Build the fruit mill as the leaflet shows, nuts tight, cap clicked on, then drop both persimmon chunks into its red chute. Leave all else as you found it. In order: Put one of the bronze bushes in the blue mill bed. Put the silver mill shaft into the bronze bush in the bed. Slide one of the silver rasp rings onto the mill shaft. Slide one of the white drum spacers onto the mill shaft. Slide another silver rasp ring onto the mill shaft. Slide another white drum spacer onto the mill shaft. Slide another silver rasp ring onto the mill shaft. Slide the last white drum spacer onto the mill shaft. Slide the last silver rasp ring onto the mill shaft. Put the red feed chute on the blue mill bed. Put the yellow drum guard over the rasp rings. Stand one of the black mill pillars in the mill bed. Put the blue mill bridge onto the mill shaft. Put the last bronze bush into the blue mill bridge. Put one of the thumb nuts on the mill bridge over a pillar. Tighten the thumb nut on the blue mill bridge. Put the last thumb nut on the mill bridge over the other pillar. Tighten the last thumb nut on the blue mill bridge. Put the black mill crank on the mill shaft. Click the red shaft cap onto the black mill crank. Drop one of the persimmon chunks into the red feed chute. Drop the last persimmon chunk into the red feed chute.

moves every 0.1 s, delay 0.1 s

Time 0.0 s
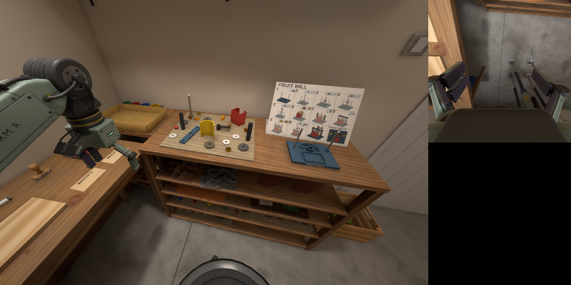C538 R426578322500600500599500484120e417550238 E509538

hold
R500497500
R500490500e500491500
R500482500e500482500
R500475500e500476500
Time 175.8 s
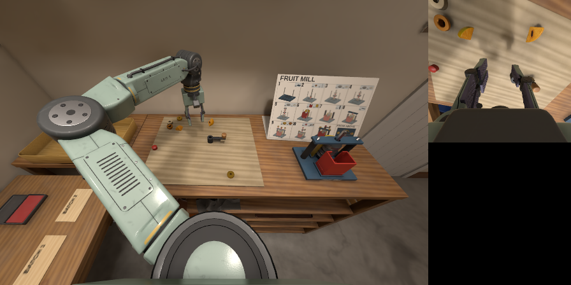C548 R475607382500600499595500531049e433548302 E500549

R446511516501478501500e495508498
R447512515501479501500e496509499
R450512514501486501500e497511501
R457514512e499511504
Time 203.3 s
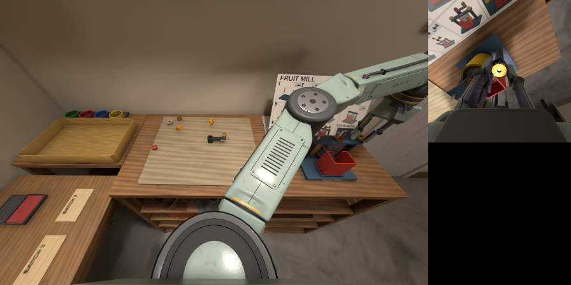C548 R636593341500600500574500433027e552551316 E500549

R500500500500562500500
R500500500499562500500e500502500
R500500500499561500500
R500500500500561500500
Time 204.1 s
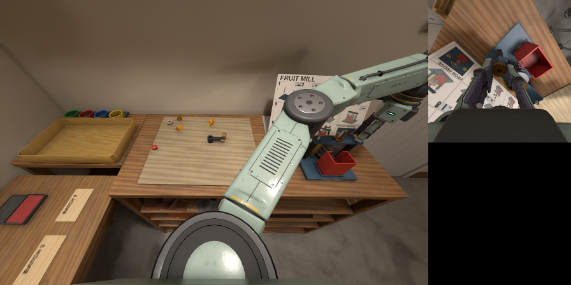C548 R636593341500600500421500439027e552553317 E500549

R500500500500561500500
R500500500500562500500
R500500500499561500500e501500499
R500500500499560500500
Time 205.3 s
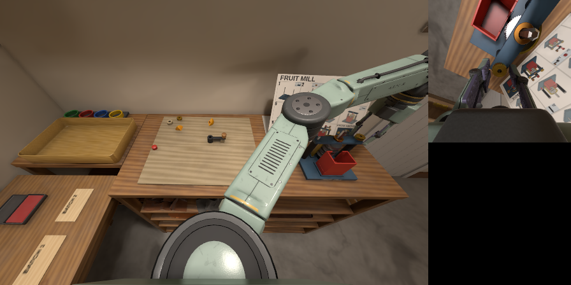C548 R636593341500600500448500586038e552555317 E500549

R500500500500467500500
R500500500500452500500
R500500500500444500500e500497499
R500500500500439500500
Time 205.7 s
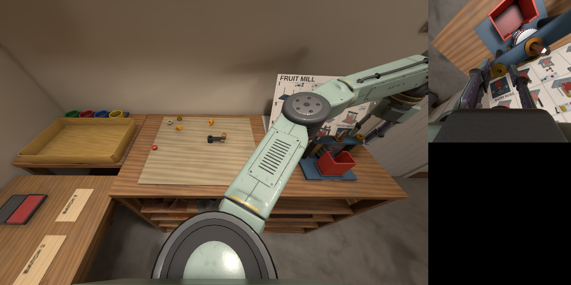C548 R636594341500600500413500550038e552554317 E500549

R500499500500438500500
R500500499500439500500e500499500
R500501500500438500500
R500500500500440500500e499498500
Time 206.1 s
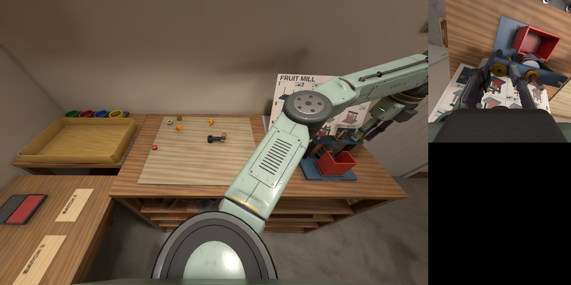C548 R636593341500600500407500464038e552553317 E500549

R500500500500441500500
R500500500500440500500e500496499
R500500499500438500500
R500500500500439500500
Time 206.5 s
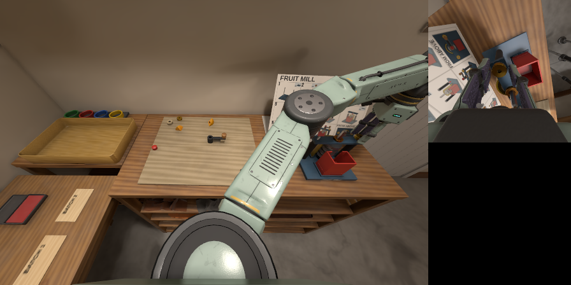C548 R636594341500600500467500405038e552553317 E500549

R500500500500440500500e500497499
R500500500500440500500
R500499500500440500500
R501500500500440500500e500498498
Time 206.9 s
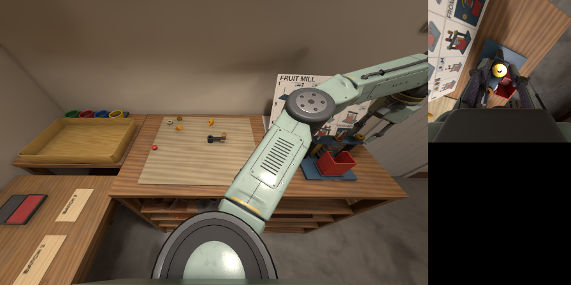C548 R636593341500600500551500414038e552551316 E500549

R501501501500439500500
R500500500500440500500e499496499
R500500500500440500500
R500499500500440500500
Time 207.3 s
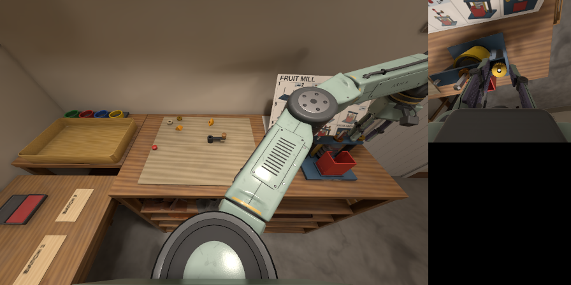C548 R636594341500600500599500483038e552551316 E500549

R500500500500438500500e499496499
R500500501500440500500
R499500501500440500500
R500500500500440500500e498497499
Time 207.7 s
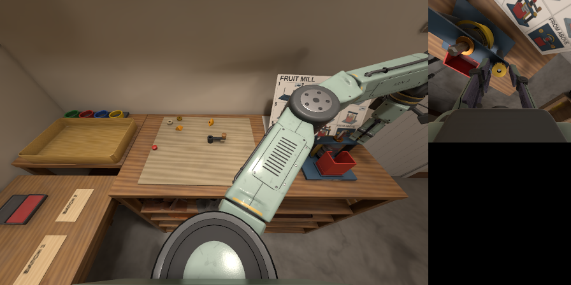C548 R637594341500600500575500566038e552549316 E500549

R500500500500443500482
R500499500501460500500
R500500500500481500500
hold
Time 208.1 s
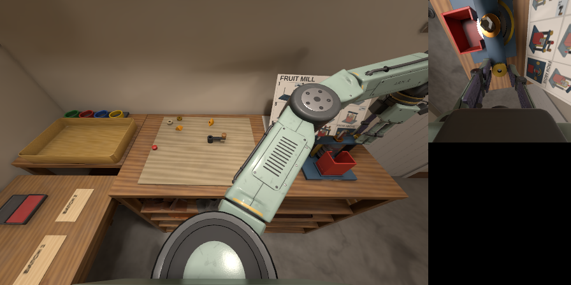C548 R636594341500600500518500598031e551549315 E500549

R500500501500499500500
hold
hold
R500500501500500500490
hold
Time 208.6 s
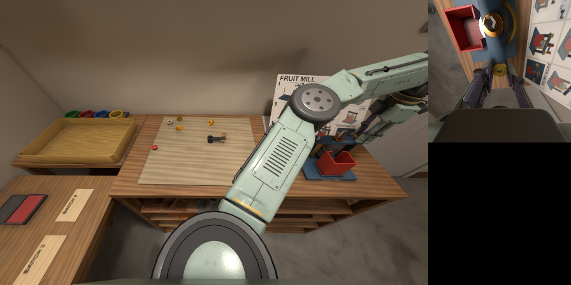C548 R636594341500600500516500599027e551549315 E500549

hold
R500500500500516500500
R500500500500533500500e499499499
R500500500500548500500
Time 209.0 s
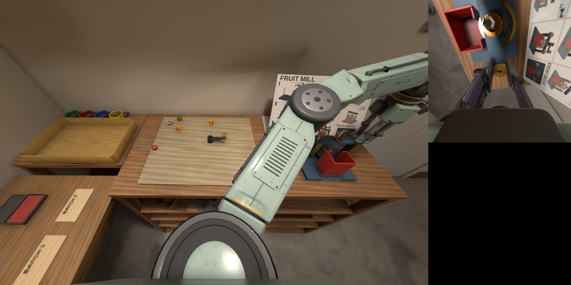C548 R636594341500600500523500597027e552549316 E500549

R500500501500555500500
R500500501500560500500e499503501
R500500501500560499500
R500500500500561500500
